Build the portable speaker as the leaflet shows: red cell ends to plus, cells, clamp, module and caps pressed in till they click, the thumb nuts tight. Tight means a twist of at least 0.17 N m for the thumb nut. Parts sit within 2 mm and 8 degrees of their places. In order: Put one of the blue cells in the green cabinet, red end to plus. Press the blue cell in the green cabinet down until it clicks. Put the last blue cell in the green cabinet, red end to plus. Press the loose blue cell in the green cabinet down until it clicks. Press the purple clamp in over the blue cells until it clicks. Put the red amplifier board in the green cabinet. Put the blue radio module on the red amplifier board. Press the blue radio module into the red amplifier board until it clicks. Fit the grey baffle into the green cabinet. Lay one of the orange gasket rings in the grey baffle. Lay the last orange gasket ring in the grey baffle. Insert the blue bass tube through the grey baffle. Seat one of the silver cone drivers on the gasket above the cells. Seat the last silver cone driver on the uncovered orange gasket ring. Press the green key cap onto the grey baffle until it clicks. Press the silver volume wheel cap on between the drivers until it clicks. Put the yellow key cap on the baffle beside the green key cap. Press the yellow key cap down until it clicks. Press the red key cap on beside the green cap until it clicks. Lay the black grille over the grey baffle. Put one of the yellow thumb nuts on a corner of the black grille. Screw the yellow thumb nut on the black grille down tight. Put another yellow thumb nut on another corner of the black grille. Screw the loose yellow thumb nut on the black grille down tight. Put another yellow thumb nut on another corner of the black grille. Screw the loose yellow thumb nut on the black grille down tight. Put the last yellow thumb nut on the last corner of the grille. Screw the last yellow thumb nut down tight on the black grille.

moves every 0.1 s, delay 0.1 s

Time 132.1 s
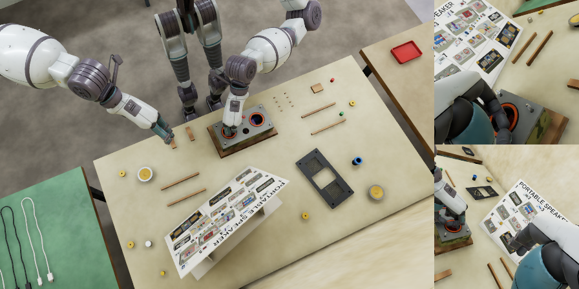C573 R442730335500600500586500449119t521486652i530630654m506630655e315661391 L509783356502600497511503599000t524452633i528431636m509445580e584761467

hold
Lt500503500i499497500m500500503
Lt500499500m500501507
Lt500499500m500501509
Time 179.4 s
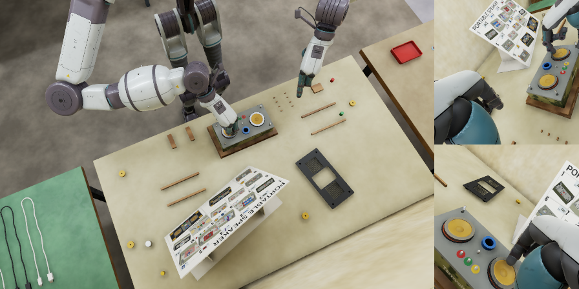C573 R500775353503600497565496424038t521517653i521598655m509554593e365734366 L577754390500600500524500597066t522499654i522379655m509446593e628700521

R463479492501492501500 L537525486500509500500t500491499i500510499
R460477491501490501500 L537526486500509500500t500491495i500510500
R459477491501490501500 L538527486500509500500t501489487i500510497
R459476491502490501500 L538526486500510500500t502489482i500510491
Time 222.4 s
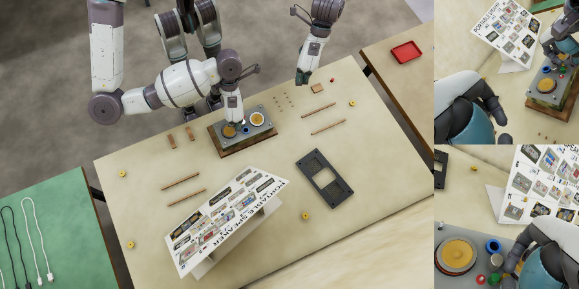C573 R512780360501600505501505400000t524543633i528570636m509556579e401747362 L571750392500600499519500598004t524459633i526424636m509446593e627702520

hold
R500504500
hold
R500505500
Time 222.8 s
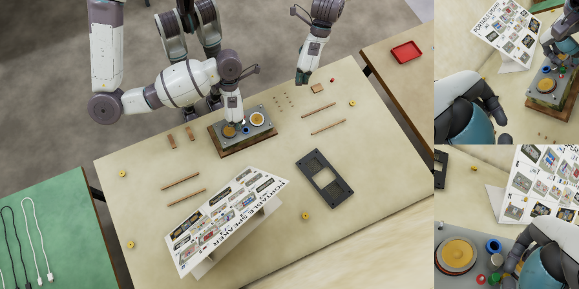C573 R512780360501600505501505400000t524543633i528570636m509556579e400747362 L570750392500600499519500598004t524459633i526424636m509446593e627702520

hold
R500505500
hold
hold
R500500499500500500500
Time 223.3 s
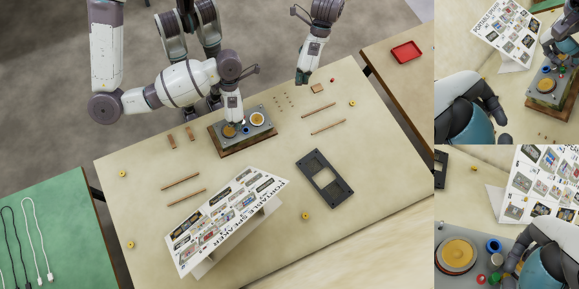C573 R512780360502600505501505400000t524543633i528570636m509556579e400747362 L570750392500600500519500598004t524459633i526424636m509446593e627702520

hold
hold
hold
R500500500
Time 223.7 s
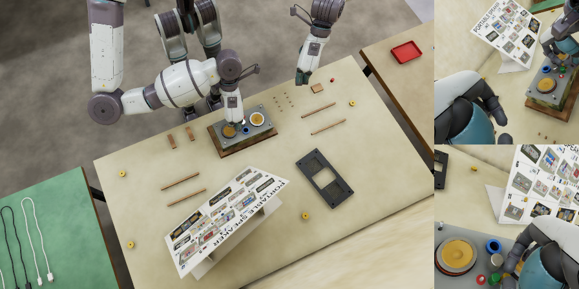C573 R512780360502600505501505400000t524543633i528570636m509556579e400747362 L571750392500600499519500598004t524459633i526424636m509446593e627702520

hold
hold
hold
R500500500
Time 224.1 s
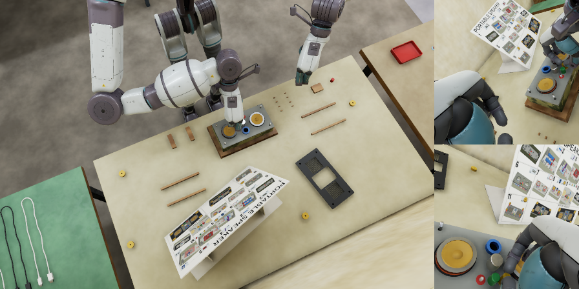C573 R512780360502600505501505400000t524543633i528570636m509556579e400747362 L571750392500600499519501598004t524459633i526424636m509446593e627702520

L500500500
hold
hold
Rt502507497i500493497
R500503500t501503499i500497499
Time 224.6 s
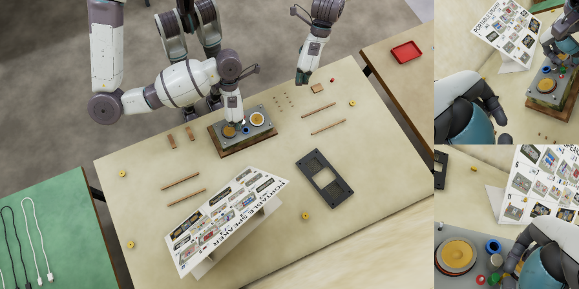C573 R512780360502600505501505400000t524543633i528570636m509556579e400747362 L571750392500600499519501598004t524459633i526424636m509446593e627702520

R500506501t500499500i501500500
R500506501i501501500
Rt500499500i500502500
Rt500499500
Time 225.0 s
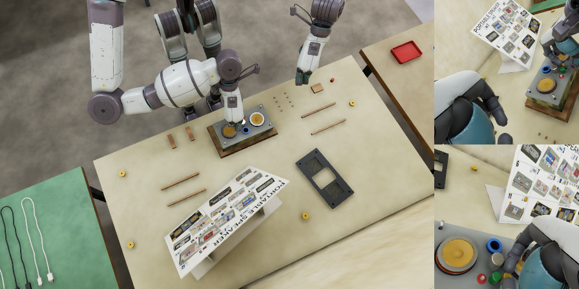C573 R512781361502600505501505400001t524542633i529571636m509556579e400748363 L571750392500600499519500598004t524459633i526424636m509446593e627702520

Rt500497501i499503500
Rt500496500i500504500
Rt500496500
Rt500499500i500502500m500500501
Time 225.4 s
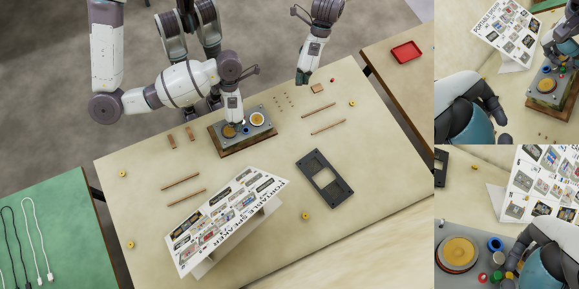C573 R512782361502600505501505400007t524538633i528575636m509556579e400748363 L571750392500600499519500598004t524459633i526424636m509446593e627702520

Rt500501500i499501499m500499506
Rt500503500m500500507
Rm500500507
R500498500t500502500i499500500m500500507
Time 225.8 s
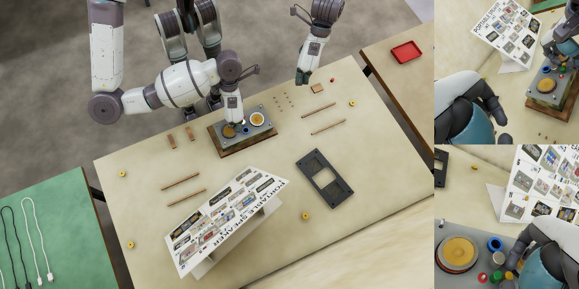C573 R512782361502600505501505400007t524539633i527576635m509555584e400748363 L571750392500600499519501598004t524459633i526424636m509446593e627702520

R500495500m500499506
R500492500499500501500
R500492501497500501500m500499502
R500495502496500501500
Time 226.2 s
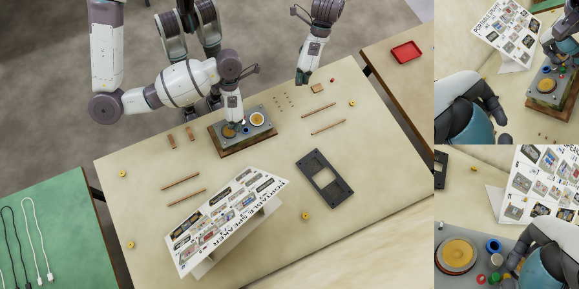C573 R512779361501600504501504400005t524540633i526576635m509555592e401747362 L571750392500600499519500598004t524459633i526424636m509446593e627702520

R500499502497500501500
R500500501
hold
hold
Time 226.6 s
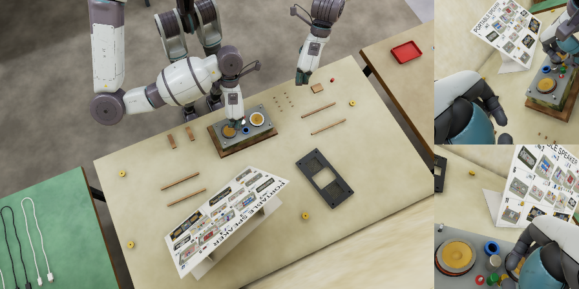C573 R512778361500600500501500400004t524540633i526576635m509554592e402747362 L571750392500600499519500598004t524459633i526424636m509446593e627702520

Rt500503500i500497500
Rt500505500i500495500
Ri501495500
Rt500503500i501495500
Rt500503500i501495500
Rt500503500i500495500
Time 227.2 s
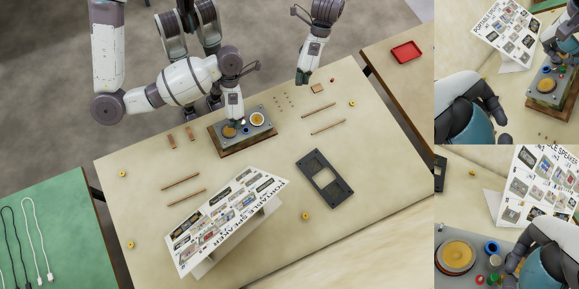C573 R512778361500600500501500400000t524545633i527570636m509554592e402747362 L571750392500600499519500598004t524459633i526424636m509446593e627702520

R500501500t500504500i500496500
R500504500t500504500
R500506500t500501500i500499500
R500506500t501504497i501495497m500500499
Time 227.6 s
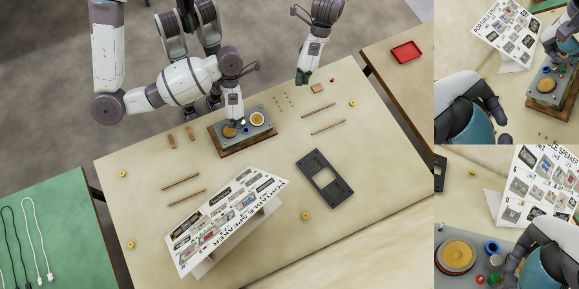C573 R512779361500600500501500400000t524549633i528566636m509554592e402747362 L571750392500600499519500598004t524459633i526424636m509446593e627702520

R499507501t502511494i502489494m500500497
Rt503517490i504483489m500499496
Rt503519489i504481489m500500496
R500505501m500500496
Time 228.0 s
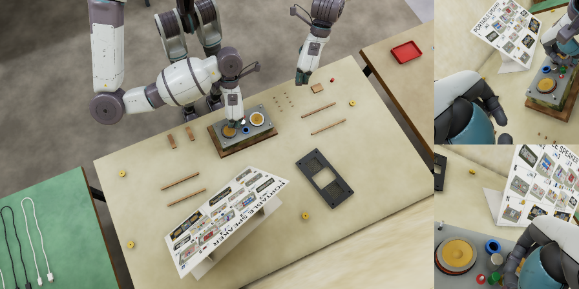C573 R512780361501600500501500400000t524550632i528564633m509554589e402748362 L570750392500600500519500598004t524459633i526424636m509446593e627702520

Rm500500496
R500506501m500500496
Rm500500496
Rm500500496
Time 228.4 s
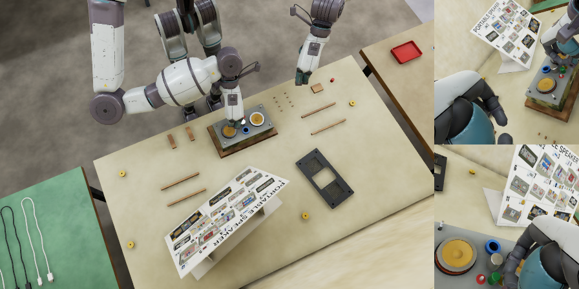C573 R512780361501600500501500400000t524550632i528564634m509554585e401748362 L570750392500600500519500598004t524459633i526424636m509446593e627702520

Rm500500496
Rm500501497
hold
R498504500500498501500t503517490i503484490m500501500 L504502501500499500500t500503501i500498500
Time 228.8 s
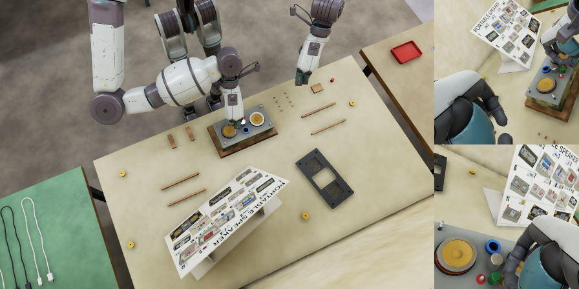C573 R512780361501600500501500400000t524550632i528564634m509555579e401748362 L570750392500600500519500598004t524459633i526424636m509446593e627702520

R492502498500496501500t502508495i502494496m500500505 L512508504500495500500
R484497496500493501500t500497499i499506500m500500507 L522515508500491500500
R476490493500490500500t500492501i498511502m500500507 L529521513500487500500t500501500
R471484491500486499500m499500508e454472492 L533524515500484500500
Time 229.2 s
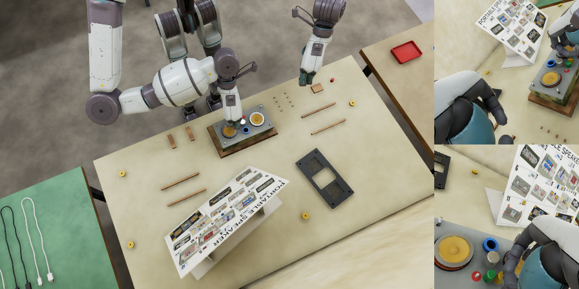C573 R509780360499600500507500400000t524550632i529565633m509555584e397746361 L576754394500600500512500599008t524462634i526422636m509445593e627698524

R468482490500483500500m499500507e447465493 L533525515500482500500
R467482490500482500500m500500505e444461496 L533525514500482499500
R469482489501481500500 L533523514500482499500
R470484490501481500500 L532524514500482500500
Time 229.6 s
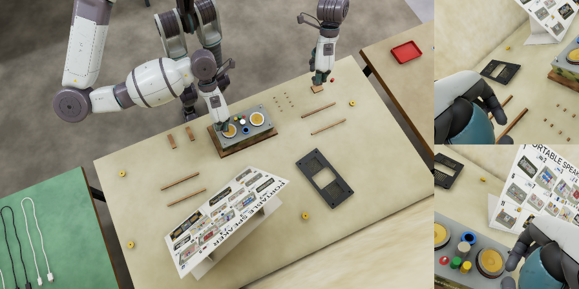C573 R496772355500600499530499405002t524542633i527574635m508555592e376732358 L590764401500600500487500599008t524462633i526422636m508445593e628684532

R470483490501481499500 L532524513500482499500
R470483491501481499500 L532524514500481499500
R469483490501481500500 L534525515500481499500
R469483490501481500500 L533524514500483499500
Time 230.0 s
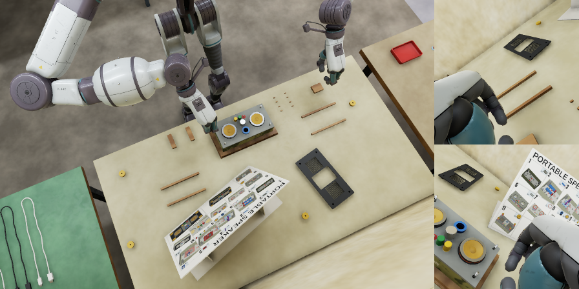C573 R483765351499600499556500417002t524542633i527574635m509555593e353714361 L604774407499600499460500592008t524462633i526422636m509445593e628678534

R468482489501481499500 L531523513500485499500
R469482489501482499500 L526520511500488499500
R470483490501485499500 L520515509501492499500
R474485491501488499500 L513510506501495500500
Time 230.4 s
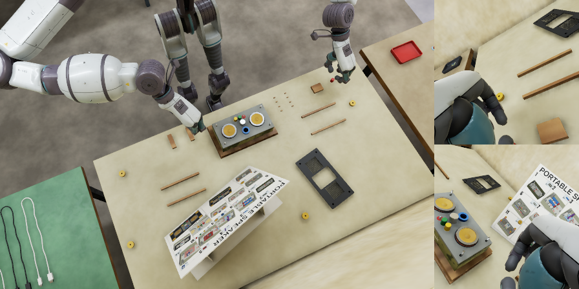C573 R468756346499600499578500438002t524542633i527574635m509555593e331690371 L618785413500600499440501580008t524462633i526422636m509445593e628677535

R479488492501490500500
R486493494501494500500
R494497497
hold
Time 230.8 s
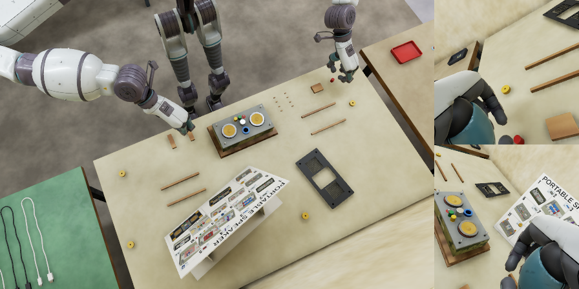C573 R460752343499600499585500448002t524542633i527574635m509555593e326682376 L620786414500600500438500578008t524462633i526422636m508445593e628677535

hold
R500500500 L500508500
R500500500500499500500 L499516500
L499521500
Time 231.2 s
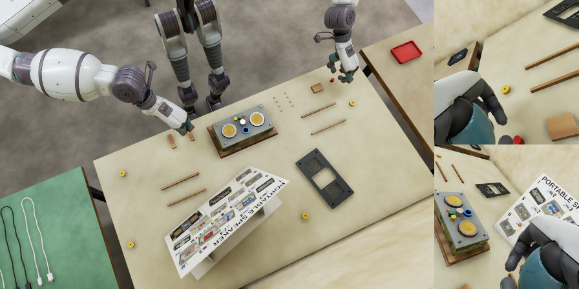C573 R460751343499600499585500448002t524542633i527574635m509555593e326682376 L620787414500600500438500578008t524462633i526422636m508445593e628679535

R500500500500500500500 L499520500
L500514500
L500507500
hold
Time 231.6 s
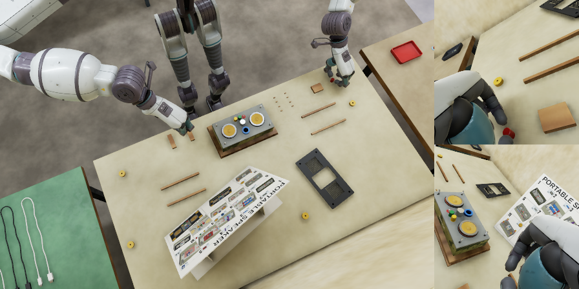C573 R460751343499600499586500448002t524542633i527574635m509555593e326682376 L620795414500600500438500578008t524462633i526422636m508445593e625690537

hold
hold
Lt500498500i500502500
Lt500494500i500505500
Li500505500
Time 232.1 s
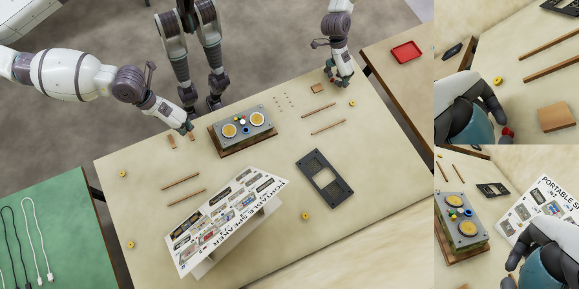C573 R460751343499600499586500448002t524542633i527574635m509555593e326682376 L620796414500600500438500578007t524461633i526423636m509445593e625690537

Li501506500
Lt500497500i501506500
Lt500502499i500501499
Lt501499498i501503498m500500498
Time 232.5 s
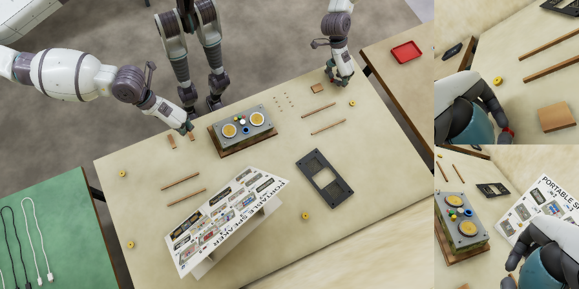C573 R460751343499600499586500448002t524542633i527574635m509555593e326682376 L620795414500600500438500578000t524457634i527428636m509445593e625690537

L500501500t501498498m500500496
Lt500496499i500503499
Lm500500496
hold
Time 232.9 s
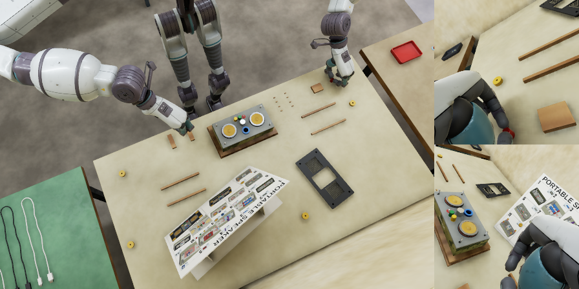C573 R460751343499600499586500448002t524542633i527574635m509555593e326682376 L620796414500600500438500578000t524457633i527429635m509445590e625690537

Lt501497499m500500498
hold
L499500500m500500499
L495499497500499500500
